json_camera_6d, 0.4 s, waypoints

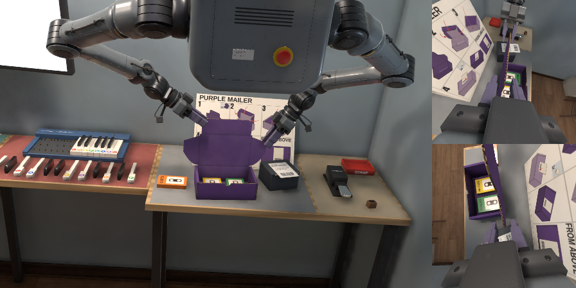R 195 -8 1657, -59 76 28, -10 -42 90, 29. L -48 -84 1597, 77 54 33, 10 41 -90, 30. Base. Camera 835, 8 -91 -41
{"right": {"position": [0.195, -0.008, 1.657], "rotation": [-0.803, -0.503, -0.319, -0.099, -0.416, 0.904], "gripper": 0.029}, "left": {"position": [-0.048, -0.084, 1.597], "rotation": [0.631, -0.730, -0.264, 0.100, 0.414, -0.905], "gripper": 0.030}, "base": [0.000, 0.000, 0.000]}

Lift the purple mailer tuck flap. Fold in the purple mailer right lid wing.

{"right": {"position": [0.179, 0.013, 1.665], "rotation": [-0.803, -0.503, -0.319, -0.097, -0.417, 0.904], "gripper": 0.029}, "left": {"position": [-0.026, -0.069, 1.606], "rotation": [0.631, -0.729, -0.265, 0.101, 0.415, -0.904], "gripper": 0.030}, "base": [0.000, 0.000, 0.000]}
